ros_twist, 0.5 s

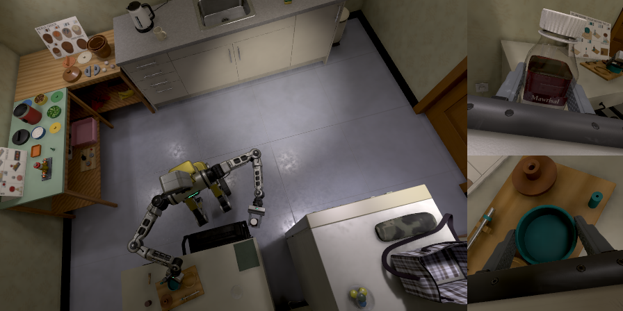R 536 -395 45, 41 -58 -71, -81 -58 0, 82. L 470 265 148, 77 -64 0, -64 -77 0, 55. Base. Camera 632 279 1795, -37 5 -93, 46 88 -13

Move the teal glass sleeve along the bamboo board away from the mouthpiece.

right_twist: {linear: {x: -0.020, y: 0.111, z: 0.031}, angular: {x: 0.00, y: 0.00, z: 0.00}}
right_gripper: {position: 0.072}
left_twist: {linear: {x: 0.000, y: 0.000, z: 0.000}, angular: {x: 0.00, y: 0.00, z: 0.00}}
left_gripper: {position: 0.045}
cmd_vel: {linear: {x: 0.000, y: 0.000}, angular: {z: 0.000}}
